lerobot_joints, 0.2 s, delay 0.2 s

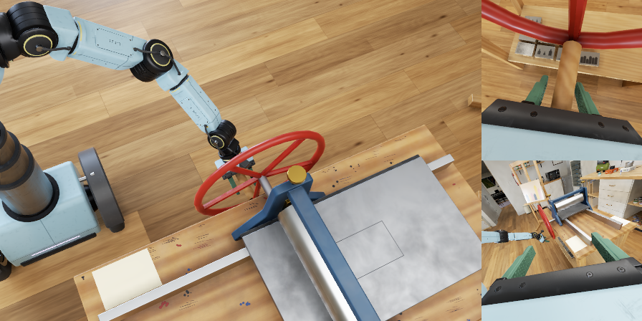R joints 39 34 -14 135 -98 70 0, 378 -75 1150, 35 90 -28, 93 -36 -2, 110. L joints 3 54 -24 48 -90 19 -46, 369 656 610, 56 17 -81, 0 -98 -20, 52. Torso joints 264. Camera 898 269 2082, -37 25 -89, 44 90 7
{"right_j1.pos": 38.7, "right_j2.pos": 34.4, "right_j3.pos": -13.9, "right_j4.pos": 135.5, "right_j5.pos": -97.9, "right_j6.pos": 70.5, "right_j7.pos": 0.4, "right_grip.pos": 100, "left_j1.pos": 2.8, "left_j2.pos": 53.8, "left_j3.pos": -23.6, "left_j4.pos": 48.4, "left_j5.pos": -89.9, "left_j6.pos": 18.7, "left_j7.pos": -46.2, "left_grip.pos": 47, "t1.pos": 264.3}

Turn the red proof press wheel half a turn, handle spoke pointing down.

{"right_j1.pos": 38.7, "right_j2.pos": 34.4, "right_j3.pos": -13.9, "right_j4.pos": 135.5, "right_j5.pos": -97.9, "right_j6.pos": 70.5, "right_j7.pos": 0.4, "right_grip.pos": 100, "left_j1.pos": -1.7, "left_j2.pos": 59.0, "left_j3.pos": -25.6, "left_j4.pos": 56.1, "left_j5.pos": -94.0, "left_j6.pos": 17.3, "left_j7.pos": -35.0, "left_grip.pos": 77, "t1.pos": 264.4}
